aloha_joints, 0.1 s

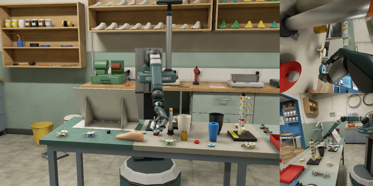R joints 4 75 63 -10 -54, 823 -78 62, 37 -52 -77, 81 58 0, 15, tips 15 25 125, 15 66 125, 6 44 65. Torso joints 716. Base. Camera 2258 -322 546, -98 10 -18, 10 99 0
[0.078, 1.309, 1.102, -0.178, -0.939, 0.15, 0.015, 0.025, 0.125, 0.015, 0.066, 0.125, 0.006, 0.044, 0.065, 0.716, 0.000, 0.000, 0.000]

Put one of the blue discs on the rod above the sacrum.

[0.033, 1.199, 1.154, -0.085, -0.888, 0.00, 0.015, 0.030, 0.124, 0.016, 0.062, 0.124, 0.006, 0.044, 0.068, 0.716, 0.000, 0.000, 0.000]
